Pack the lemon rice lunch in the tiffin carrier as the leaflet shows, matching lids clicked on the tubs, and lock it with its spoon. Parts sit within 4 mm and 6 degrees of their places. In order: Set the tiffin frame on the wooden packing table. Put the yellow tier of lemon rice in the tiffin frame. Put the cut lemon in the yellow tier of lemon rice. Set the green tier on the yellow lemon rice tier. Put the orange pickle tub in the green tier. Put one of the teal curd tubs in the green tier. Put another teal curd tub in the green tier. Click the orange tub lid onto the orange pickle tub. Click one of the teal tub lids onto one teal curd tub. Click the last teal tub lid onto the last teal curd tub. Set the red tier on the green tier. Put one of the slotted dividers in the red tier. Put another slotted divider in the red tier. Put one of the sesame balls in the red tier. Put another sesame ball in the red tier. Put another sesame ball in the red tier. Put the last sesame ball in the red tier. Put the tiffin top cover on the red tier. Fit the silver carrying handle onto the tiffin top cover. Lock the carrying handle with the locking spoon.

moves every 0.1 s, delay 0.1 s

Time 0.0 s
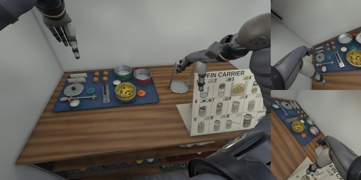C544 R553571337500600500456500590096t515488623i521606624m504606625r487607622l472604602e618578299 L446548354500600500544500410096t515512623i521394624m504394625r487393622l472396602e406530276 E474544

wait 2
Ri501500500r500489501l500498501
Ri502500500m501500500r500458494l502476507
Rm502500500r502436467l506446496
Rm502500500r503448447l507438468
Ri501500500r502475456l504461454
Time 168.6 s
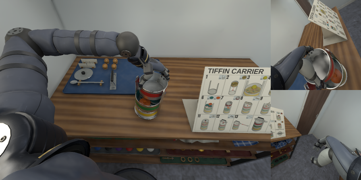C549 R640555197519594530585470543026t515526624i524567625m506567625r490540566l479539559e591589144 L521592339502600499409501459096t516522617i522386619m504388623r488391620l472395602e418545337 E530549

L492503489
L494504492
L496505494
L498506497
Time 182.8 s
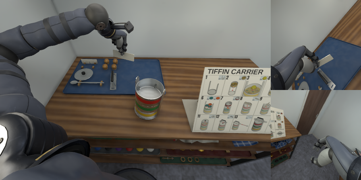C549 R640556197519594530585470543026t515526624i524567625m506567625r490540566l479539559e591589143 L489576378504600507463508408000t515458623i523448626m507448624r490458556l478458551e403545326 E530549

L534477465501505500500
L533479463501506499500i495521489m498518489r500499500l500500499
L531482461501506499500
L530484458500506499500
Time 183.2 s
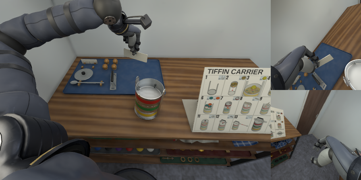C549 R640556197519594530585470543026t515526624i524567625m506567625r490540566l479539559e591589143 L504567362505600508455510411000t515458623i524449626m506448625r490457556l478458551e411539331 E530549

L527490455500506499500e521483508
L524497453501506499500
L518510457501505500500
L513522463500504500500
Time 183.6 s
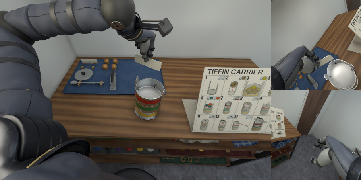C549 R640556197519594530585470543026t515526624i524567625m506567625r490540566l479539559e591589144 L513565345507599509449512415000t515458623i524449626m506448625r490457556l478458551e417534334 E530549

L507533476
L503538488500502499500
L501533496
L500523499
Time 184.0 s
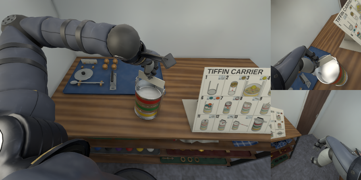C549 R640556197519594530585470543026t515526624i524567625m506567625r490540566l479539559e591589143 L516580336508599509446512417000t515458623i524449626m506448625r490457556l478458551e422539337 E530549

L499512500
hold
hold
hold
hold
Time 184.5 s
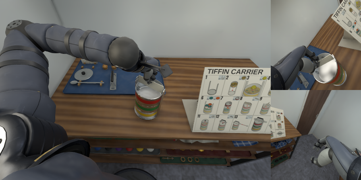C549 R640556197519594530585470543026t515526624i524567625m506567625r490540566l479539559e591589143 L516583336508599509446512417000t515458623i524449626m506448625r490457556l478458551e422541338 E530549

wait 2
L500504500501500499500
L499507501503500498500
L499510500
L499511500
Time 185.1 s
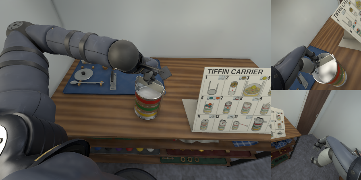C549 R640556197519594530585470543026t515526624i524567625m506567625r490540566l479539559e591590144 L516585336509599511446514417000t515458623i524449626m506448625r490457556l478458551e421542338 E530549

L500511500e501501500
L500509500
L500507500
L500506500
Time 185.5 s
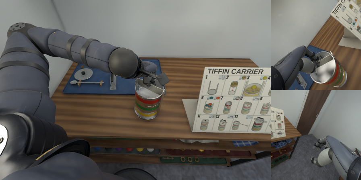C549 R640555197519594530585470543026t515526624i524567625m506567625r490540566l479539559e591589143 L516589336509599512446515417000t515458623i524449626m506448625r490457556l478458551e421543338 E530549

L499504500
L500503500501500500500t506466480
hold
L501501501
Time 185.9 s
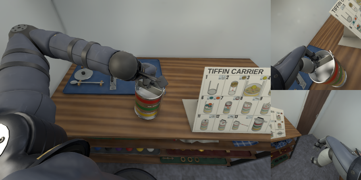C549 R640555197519594530585470543026t515526624i524567625m506567625r490540566l479539559e591589144 L516591336510599512446515417000t515458623i524449626m506448625r490457556l478458551e421544338 E530549

hold
hold
L499500499
L498500498
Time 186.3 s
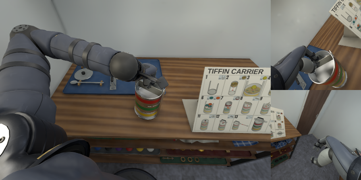C549 R640555197519594530585470543026t515526624i524567625m506567625r490540566l479539559e591589144 L516591337510599513446516417000t515459623i524449626m506448625r490457556l478458551e421544338 E530549

hold
L500501499
L501501501
L502501502
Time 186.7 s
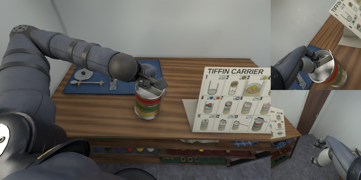C549 R640555197519594530585470543026t515526624i524567625m506567625r490540566l479539559e591589144 L516591336509599513446516417000t515459623i524449626m506448625r490457556l478458551e421544338 E530549

L501500502
L500500501
L499500499
L498501498
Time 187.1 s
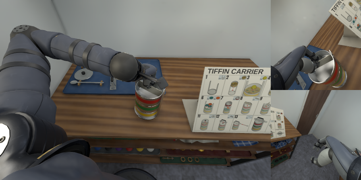C549 R640555197519594530585470543026t515526624i524567625m506567625r490540566l479539559e591589144 L516591337509599512446516417000t515459623i524449626m506448625r490457556l478458551e421544338 E530549

hold
hold
L501500501
L502501502
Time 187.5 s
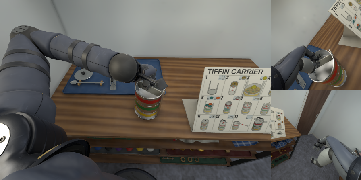C549 R640555197519594530585470543026t515526624i524567625m506567625r490540566l479539559e591589144 L516592336510599513446516417000t515458623i524449626m506448625r490457556l478458551e421544338 E530549

hold
Lt506466481m499518488
L499501500
L499502499
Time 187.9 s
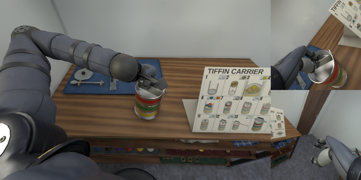C549 R640555197519594530585470543026t515526624i524567625m506567625r490540566l479539559e591589144 L516592337509599512446516417000t515459623i524449626m506448624r490457556l478458551e422545338 E530549

L500503499
L500503500
L500502500
hold
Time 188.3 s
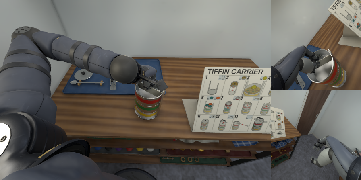C549 R640555197519594530585470543026t515526624i524567625m506567625r490540566l479539559e591589143 L516593336510599513446516417000t515459623i524449626m505448624r490457556l478458551e421545338 E530549

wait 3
L500502500
L500504500
L500505500
L499505500
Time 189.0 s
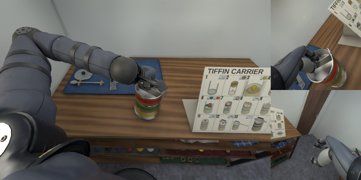C549 R640555197519594530585470543026t515526624i524567625m506567625r490540566l479539559e591589144 L516594336510599512446516417000t515459623i524449626m505448624r490457556l478458551e422546338 E530549

L499505500
L499505500
L499506499
L499506499
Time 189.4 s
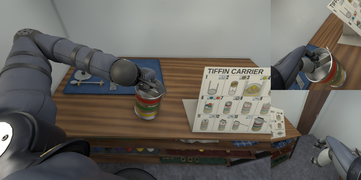C549 R640555197519594530585470543026t515526624i524567625m506567625r490540566l479539559e591589144 L516597336510599513446516417000t515459623i524449626m505448624r490457556l478458551e421547338 E530549

L499504499
hold
hold
L500500500t505467482i494521489m499518489
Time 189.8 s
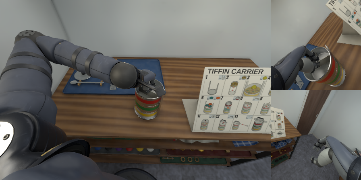C549 R640555197519594530585470543026t515526624i524567625m506567625r490540566l479539559e591589143 L515598336510599513446516417000t515459623i524449626m505448624r490457556l478458551e421548338 E530549

hold
L500499500t502482493i497511495m500509495
L500497500t500499500i501500500m499500500
L500497500t500501500i500498500m499499500
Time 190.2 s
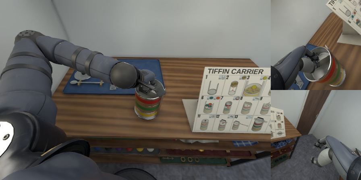C549 R640555197519594530585470543026t515526624i524567625m506567625r490540566l479539559e591589143 L515598336510599512446516417000t515459623i524449626m507448625r490457556l478458551e421548338 E530549

L500498500t500502500i500497500m499497500
Lt500503499i500497499m499497499
Lt500507500i500490500m499492500r500501502l500501501
Lt500507500i500492500m500494500r500500504l501502505
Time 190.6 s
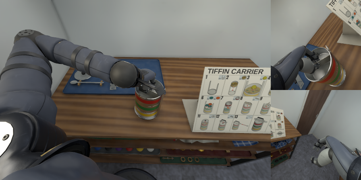C549 R640555197519594530585470543026t515526624i524567625m506567625r490540566l479539559e591589144 L516597336510599513446516417002t515462624i524445625m505445625r490457556l478458551e421548338 E530549

Lt500505501m501495501r500501505l501501504
Lr500503505l501502504
Lr500503504l501501504
Lr500502503l501501504
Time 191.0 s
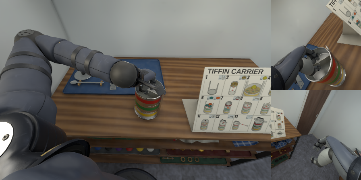C549 R640555197519594530585470543026t515526624i524567625m506567625r490540566l479539559e591589144 L516597336510599513446516417016t515469624i524438625m506438625r490459562l478461555e421548338 E530549

Lr500500502l500499503
Lr500500502l500500502
L500496500l500500501
L500489500
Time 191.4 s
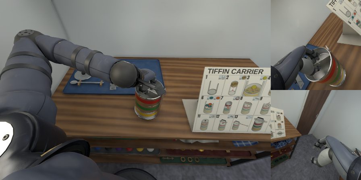C549 R640555197519594530585470543026t515526624i524567625m506567625r490540566l479539559e591589144 L515597336509599512446516417016t515469624i524438625m506438625r490460565l478461559e421547338 E530549

L498480502r500499501
L494470506500499500500e489485494
L487464514500498501500e483482489
L478465523499496502500
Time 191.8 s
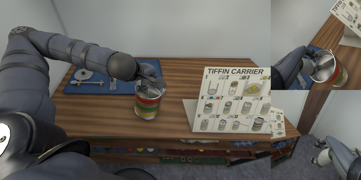C549 R640555197518594530585470543026t515526624i524567625m506567625r490540566l479539559e591589143 L514589337509599513446516417016t515469624i524438625m506438625r490460566l479461559e419544337 E530549

L471472531499495502500
L467481536500494502500
L465489538500494503500
L464494538499494503500
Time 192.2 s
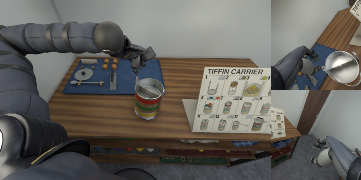C549 R640556197519594530585470543026t515526624i524567625m506567625r490540566l479539559e591589144 L501577351505599512453513413016t515469624i524438625m506438625r490460566l479461559e405543328 E530549

L464498538499494503500
L463501539500493503500
L464503539500493502500
L464506539500494502500
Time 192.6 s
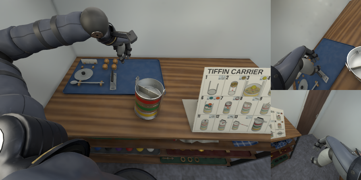C549 R640556197518594530585470543026t515526624i524567625m506567625r490540566l479539559e591589144 L487576366500599511459510409016t515469624i524438625m506438625r490460566l479461559e398546323 E530549

L464508538500494503500
L464509538500494503500
L465511538499494503500e495501494
L465512537499493503500e497499497
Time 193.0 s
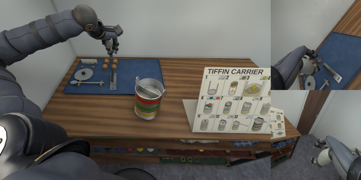C549 R640556197519594530585470543026t515526624i524567625m506567625r490540566l479539559e591589144 L469580385495599510468508405016t515469624i524438625m506438625r490460566l479461559e394548318 E530549

L466512537500493502500
L465515537499494502500
L465516537499494502500
L466517537500494503500
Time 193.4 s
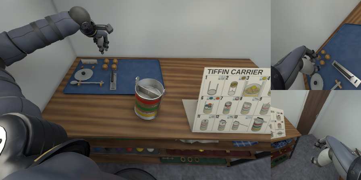C549 R640556197519594530585470543026t515526624i524567625m506567625r490540566l479539559e591590144 L456585399492599507476505403016t515469624i524438625m506438625r490460566l479461559e394549318 E530549

L467518536500494503500
L467520536499494502500
L468522535499494502500
L468523535499494502500
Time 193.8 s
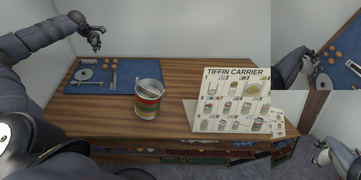C549 R640556197519594530585470543026t515526624i524567625m506567625r490540566l479539559e591590144 L439594416487599504486502401016t515469624i524438625m506438625r490459566l479461559e398550323 E530549

L469525534500494502500e518500515
L470528533500494502500
L473529530500495502500
L478532524499496502500
